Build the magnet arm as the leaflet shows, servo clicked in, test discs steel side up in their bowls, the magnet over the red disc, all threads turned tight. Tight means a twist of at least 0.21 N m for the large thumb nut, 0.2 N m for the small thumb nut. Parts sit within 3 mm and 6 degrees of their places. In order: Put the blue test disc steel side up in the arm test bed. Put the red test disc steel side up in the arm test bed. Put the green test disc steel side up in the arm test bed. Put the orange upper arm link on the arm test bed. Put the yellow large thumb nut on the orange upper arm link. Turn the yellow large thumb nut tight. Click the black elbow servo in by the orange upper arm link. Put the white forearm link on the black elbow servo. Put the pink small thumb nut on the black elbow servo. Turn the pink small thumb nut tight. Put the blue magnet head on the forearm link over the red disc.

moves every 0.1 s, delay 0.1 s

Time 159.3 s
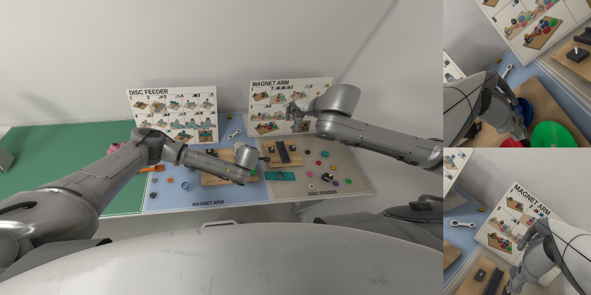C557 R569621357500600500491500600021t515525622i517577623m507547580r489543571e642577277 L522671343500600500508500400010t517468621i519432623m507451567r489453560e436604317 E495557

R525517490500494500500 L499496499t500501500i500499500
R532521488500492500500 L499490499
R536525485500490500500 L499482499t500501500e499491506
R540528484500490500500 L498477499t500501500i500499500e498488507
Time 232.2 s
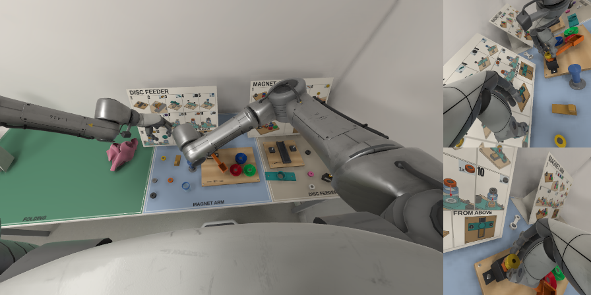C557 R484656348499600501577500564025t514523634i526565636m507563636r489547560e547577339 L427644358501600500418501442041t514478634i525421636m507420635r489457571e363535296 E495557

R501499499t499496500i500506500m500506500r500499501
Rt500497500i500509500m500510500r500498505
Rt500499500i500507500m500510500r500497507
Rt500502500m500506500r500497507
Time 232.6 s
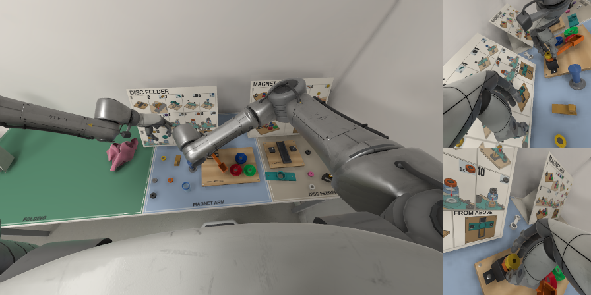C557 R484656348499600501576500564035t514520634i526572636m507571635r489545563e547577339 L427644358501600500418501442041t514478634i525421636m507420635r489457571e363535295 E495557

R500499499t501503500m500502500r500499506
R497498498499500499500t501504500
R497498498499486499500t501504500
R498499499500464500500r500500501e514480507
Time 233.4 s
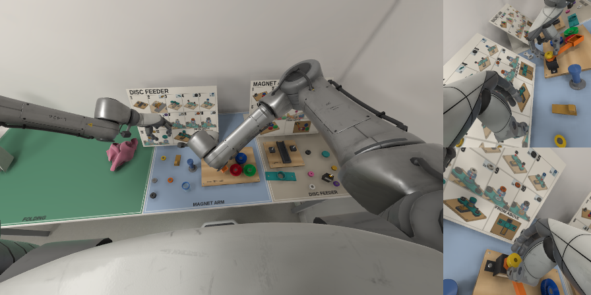C557 R483656348500600501511499599031t515527634i526574636m507575635r489543571e554567342 L427644358501600500418500442041t514478634i525421636m507420635r489457571e363534295 E495557

R502499499499446501500
R502498498500445501500e536476498
R502498499500446501500
R502499499499446501500e522481497
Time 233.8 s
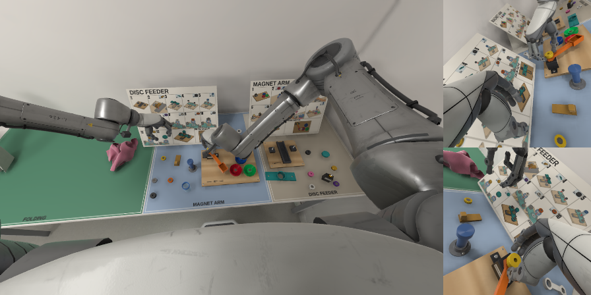C557 R482656348501600501435500576032t515527634i526574636m507575635r489543571e568556342 L427644358501600500418500442041t514478634i525421636m507420635r489457571e363535295 E495557

R502500499499446501500
R502499500499446501500
R502498500499446501500
R502498499499446500500
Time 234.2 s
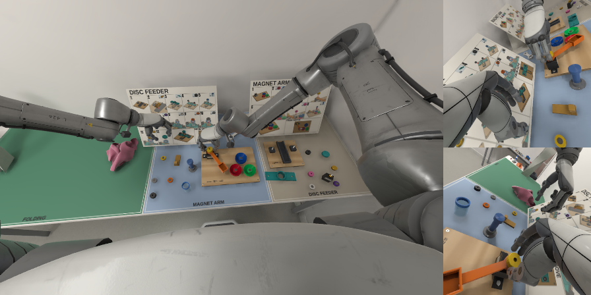C557 R482656348500600502400500505032t515527634i526574636m507575635r489543571e573548342 L427644358501600500418500442041t514478634i525421636m507420635r489457571e363534295 E495557

R502499499499446500500e470507505
R502499499499446499500
R502499499499446499500
R501499499499446499500
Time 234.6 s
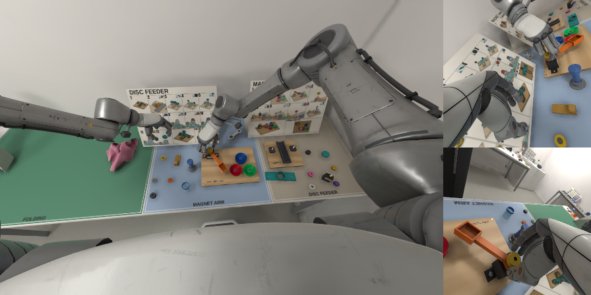C558 R483656348499600501429500430031t515527634i526574636m507575635r489543571e562549343 L427644358501600500418500442041t514478634i525421636m507420635r489457571e363534295 E495557

R500499499500446499500
R500499499500446499500e449516494
R501499499500446498500e452519492
R502499499501446498500e460519491
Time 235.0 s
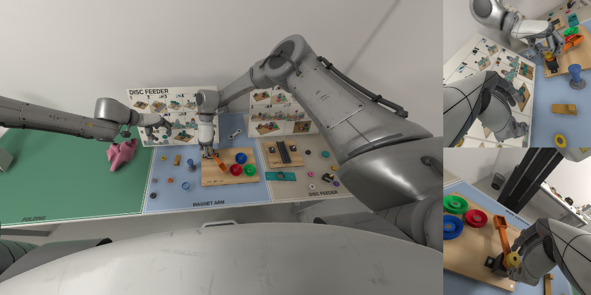C558 R483656348498600500503500400031t515527634i526574636m507575635r489543571e542553342 L427644358501600500418501442041t514478634i525421636m507420635r489457571e363534295 E495557

R501499499501461498500
R501500499501483498500
hold
hold
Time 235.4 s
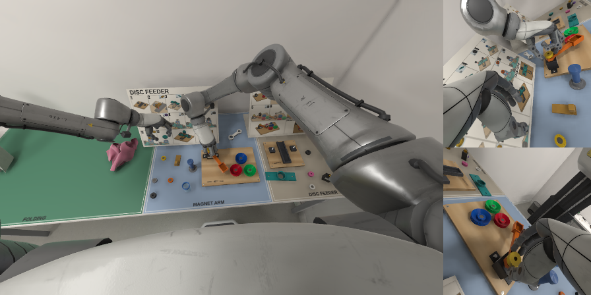C557 R483656348499600500547501412031t515527634i526574636m507575635r489543571e531557340 L427644358501600500418501442041t514478634i525421636m507420635r489457571e363534295 E495557

Rt500502500i500497500m500498500
R501499498500500500500t501505500i500494500m500495500
Rm500495500
Rt501504500i500494500m500495500
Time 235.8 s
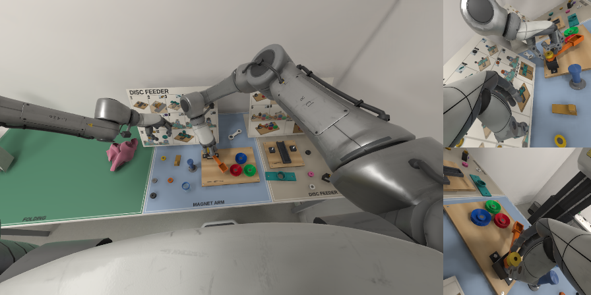C558 R483656348499600500547501412026t515529634i526571636m507572635r489543571e530557340 L427644358501600500418501442041t514478634i525421636m507420635r489457571e363534295 E495557

Rt500499500i499499500m500498500
Rt501507498i499495498m500497498r500500499
Rt501514496i498493497m500495497r500500497
Rt502519495i499490497m500492497
R501498499500505500500t501517495r500500497
R501498499500525500500t501516495r500500497
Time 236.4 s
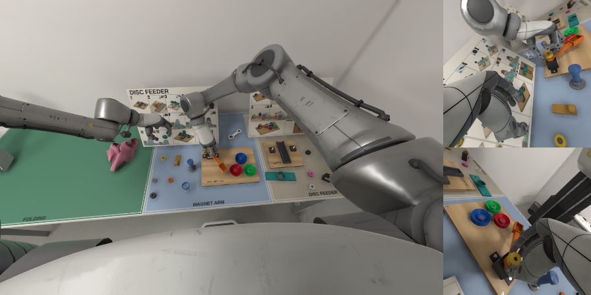C558 R483656348499600500547501412022t515531634i526569635m507570635r489543569e530557340 L427644358501600500418501442041t514478634i525421636m507420635r489457571e363534295 E495557

R501499499500544501500t501516495r500500497
R502499499500552501500t501516495r500500497
R502499499500553501500t501516496r500501497
R501499499499554501500t501516496r500501497
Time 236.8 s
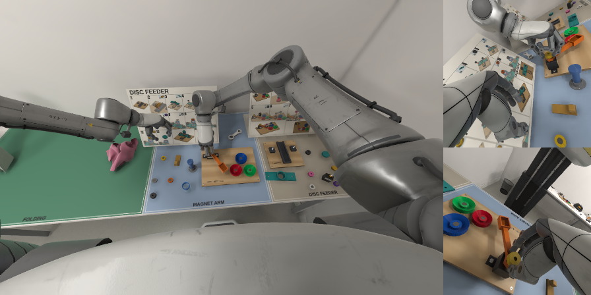C558 R483656348500600501493501400022t515531634i527569636m507570635r489544565e544559342 L427644358501600500418501442041t514478634i525421636m507420635r489457571e363534295 E495557

R501498499499554501500t501516495r500501497
R501499499500554502500t501516495r500501498
R501499499501554502500t501516495r500501498
R501498499500554502500t501517495r500501499
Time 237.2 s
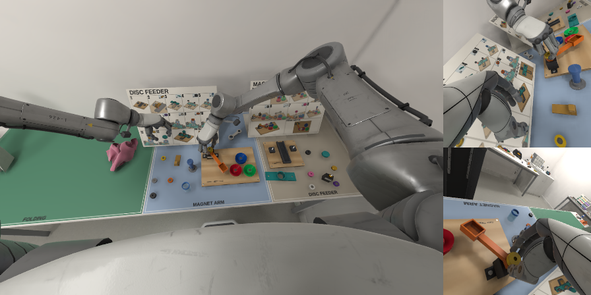C558 R483656348501600500422501437022t515531634i527569636m507569635r489545561e566557342 L427644358501600500418501442041t514478634i525421636m507420635r489457571e363534295 E495557

R500498499500553501500t501516495r500501499
R500498499500553501500t501517495
R499498498501554501500t501517495
R499498499501554501500t502517495m499494497e471484503
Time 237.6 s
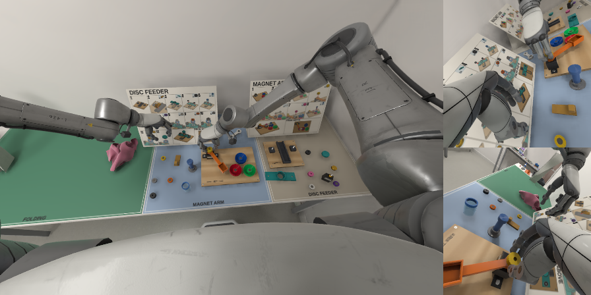C557 R482656348500600499401500514022t515531634i527568635m507569635r489546560e570546342 L427644358501600500418500442041t514478634i525421636m507420635r489457571e363534295 E495557

R500498500501553501500t502517495e484507502
R501498499501553499500t502518495i498494498e485520502
R502498499501554498500t502520494m500496498
R501499499501554499500t502519495e464519501
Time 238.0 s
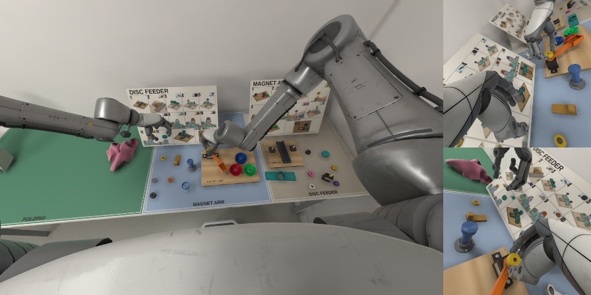C557 R483656348498600499443500582022t515529634i526567635m506568634r489546560e562546343 L427643358501600500418501442041t514478634i525421636m507420635r489457571e363534295 E495557

R500499499501553499500t502518495
R500498499501553498500t502518495e464523497
R501498499501554498500t502518495e468523496
R501498499501554499500t502518495i499492498e472522495
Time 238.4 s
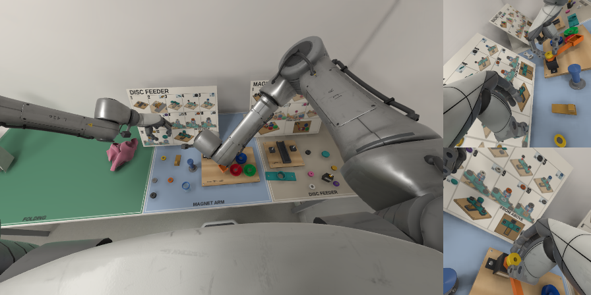C557 R483656348498600499521501598022t515530634i526568635m506568634r489546560e549556343 L427644358501600500418501442041t514478634i525421636m507420635r489457571e363535296 E495557

R500498499500548499500t501518495
R500498499500528499500t501518495
R501498499500509499500t501518495
Rt501518495m500494498
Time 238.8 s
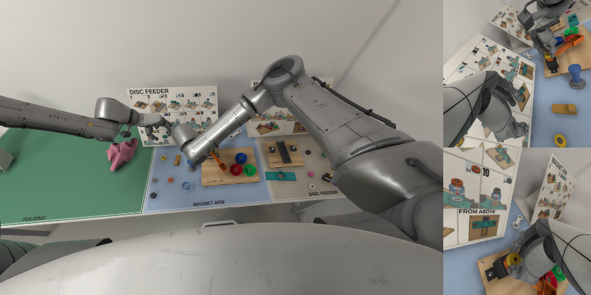C557 R483656348499600500576501565022t515531634i526568636m506569635r489546560e541564341 L427644358501600500418501442041t514478634i525421636m507420635r489457571e364534295 E495557

Rt501518495
Rt501512497i499494498m500496499
Rt500504499i500498499m500499499
Rt500499500i500501500m500501500
hold
Rt500499500i500501500m500501500
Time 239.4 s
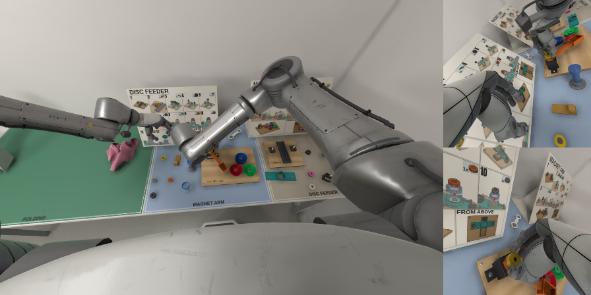C557 R483656348499600500576500564025t515528634i527569636m507570635r489546560e540564341 L427644358501600500418501442041t514478634i525421636m507420635r489457571e363534295 E495557

Ri500501500m500501500
Rt500498500i500503500m500503500
Rt500498500
Rm500501500
Rt500500499i499503500m500501500r500498504
R501499499500495500500t500501500r500499506
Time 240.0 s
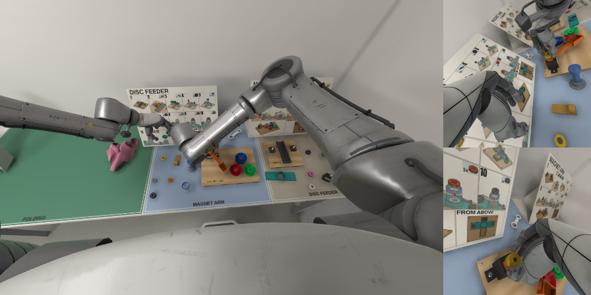C557 R483656348499600500576500564030t515526634i527572636m507573635r489546560e540564341 L427644358501600500418501442041t514478634i525421636m507420635r489457571e363534295 E495557

R501499499501476500500r500499507e508488503
R501499499501456500500r500499506
R501499499500448500500m500501500r500499505e523478505
R502499499500446500500r500499503e527477504
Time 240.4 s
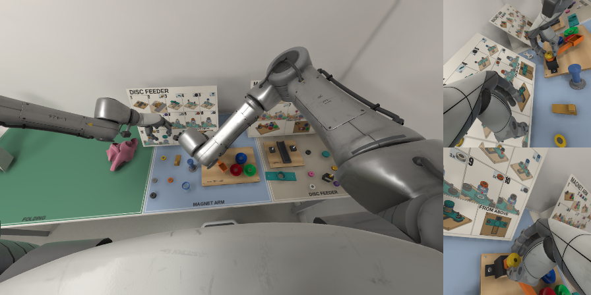C557 R483656348500600500541500591031t515527634i526575636m507573635r489544569e544560342 L427644358501600500418501442041t514478634i525421636m507420635r489457571e364534295 E495557

R502499499500446501500e533477503
R501499499500446501500e536479501
R501500499500446501500e536483500
R501499499499445501500
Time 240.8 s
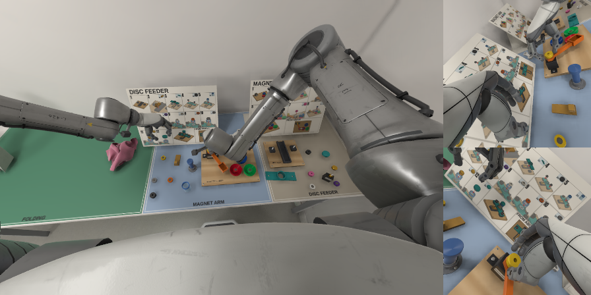C557 R482655348500600501462499592032t515527634i526575636m507574635r489543571e556549343 L427643358501600500418500442041t514478634i525421636m507420635r489457571e363534296 E495557

R502498499499445501500e534490497
R502499499499446501500
R503499500499446501500
R503499500499446501500
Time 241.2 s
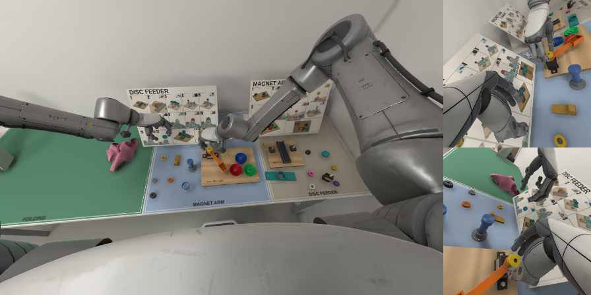C557 R482656348500600501406500534032t515526634i526575636m507574635r489543571e568545342 L427644358501600500418501442041t514478634i525421636m507420635r489457571e363534295 E495557

R503499500499446500500
R502499500499446500500
R501499500499446500500
R500499500499446500500i500499500r500500501
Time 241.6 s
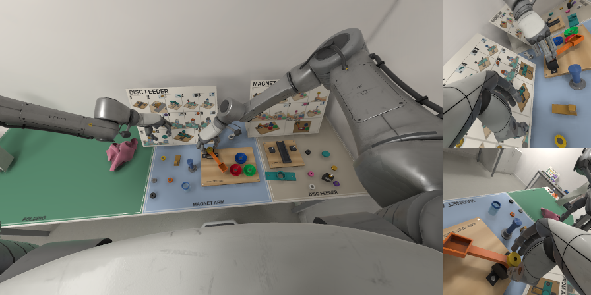C558 R483656348500600501411500454031t515527634i526575636m507574635r489543571e569551342 L427644358501600500418500442041t514478634i525421636m507420635r489457571e363534295 E495557

R500499499499447500500
R500499499500447499500
R500499499500446499500
R500499499500446499500
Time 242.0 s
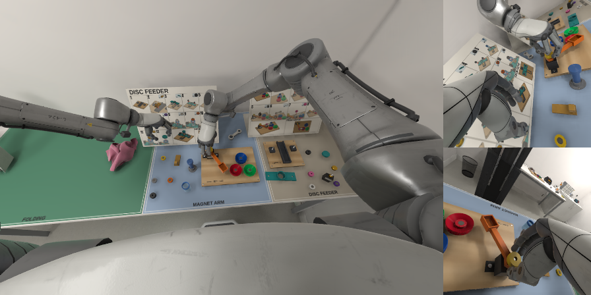C558 R483656348498600501472500404031t515527634i526574636m507574635r489543571e552556343 L427644358501600500418500442041t514478634i525421636m507420635r489457571e363534295 E495557

R500499499501446499500
R500499498501451498500e457505490
R500498498501471498500
hold
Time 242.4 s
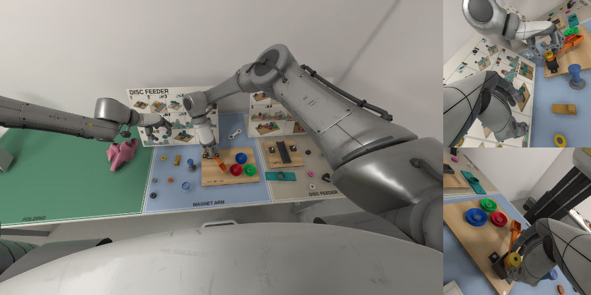C557 R483656347499600500544501410031t515527634i526574636m507574635r489543571e533557340 L427644358501600500418501442041t514478634i525421636m507420635r489457571e364534295 E495557

R502500500500498499500
hold
hold
R500498498t500502500i500497500m500499501
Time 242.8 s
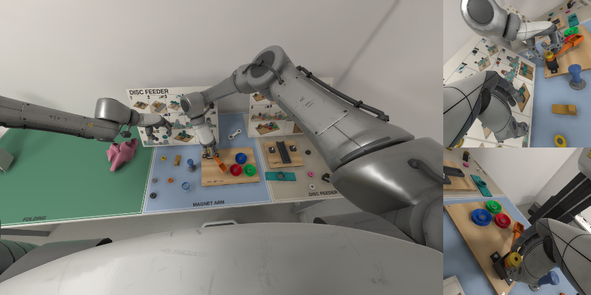C558 R483656348500600500547500412031t515527634i526574636m507574635r489543571e530558339 L427644358501600500418500442041t514478634i525421636m507420635r489457571e363534295 E495557

Rt501505500i500494500m500496501
Ri500494500
Rt501505500i500498500m500494500
Rt500500499m500494499
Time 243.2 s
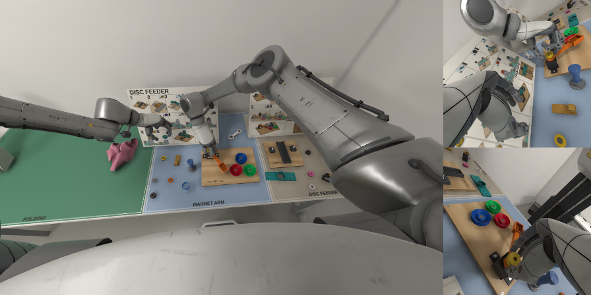C557 R483656348500600500547500412025t515530635i526570636m507571636r489543571e530558340 L427644358501600500418501442041t514478634i525421636m507420635r489457571e363534295 E495557

Rt501506498i499495498m500497498r500500499
Rt501512497i499491498m500495497r500500497
Rt502519495i499489497m500492496
R501499499500506500500t501516496i499491497m500493497r500500497
R502499499500525500500t501515496r500500497
R502499499500544501500t501515496r500500497
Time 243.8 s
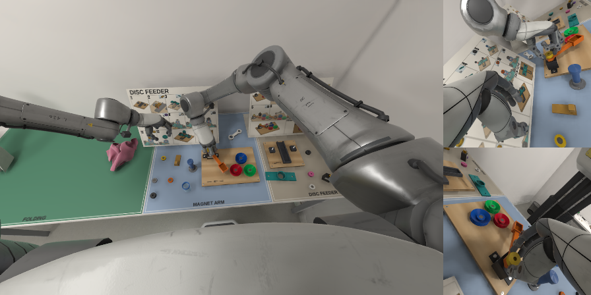C557 R483656348500600500544500410022t515531634i526569636m507570635r489544568e531558340 L427644358501600500418501442041t514478634i525421636m507420635r489457571e363534295 E495557

R502499499500552501500t501516496i498491498r500500497
R502499499500554501500t501517495i498490497m500493497r500501497
R502499499500554501500t501517495r500501497
R501499499500554501500t501517495i498490497r500501497
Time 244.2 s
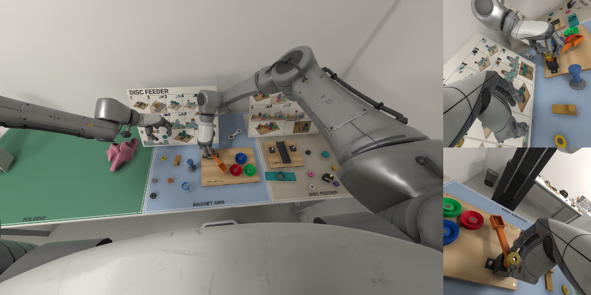C558 R483656348500600501473501404022t515531634i526569636m507569635r489544565e550559342 L427644358501600500418500442041t514478634i525421636m507420635r489457571e363534295 E495557

R501499499500554502500t501517495r500501497
R501499499500554502500t501517495m499493498
R501499499500554502500t502517495r500501499
R501499499500554502500t502517495r500501499
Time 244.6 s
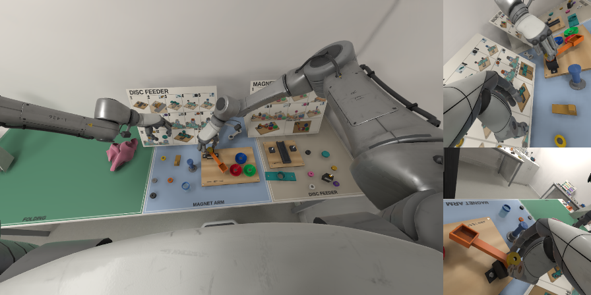C557 R483656348501600501411501454022t515531634i526569635m507569635r489545561e569556342 L427644358501600500418501442041t514478634i525421636m507420635r489457571e363534295 E495557

R500499498500554502500t502517495
R499498498500554501500t502517495e475473503
R499498499500554501500t502518495
R499498500501554500500t502519495i498492498m500495498e479506502
